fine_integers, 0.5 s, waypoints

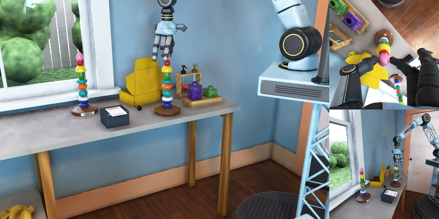R 701 0 321, 1 0 -100, -10 99 0, 29, tips 0 -29 175, 30 97 176, 0 24 177, -30 95 176. Camera -100 1554 666, 44 -83 -35, -89 -46 -1
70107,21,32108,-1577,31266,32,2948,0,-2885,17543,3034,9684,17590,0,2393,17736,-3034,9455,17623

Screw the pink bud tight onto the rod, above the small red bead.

70384,-105,31981,13103,28461,-17,1502,0,-1677,17178,3034,9723,17575,0,591,17115,-3034,9420,17638
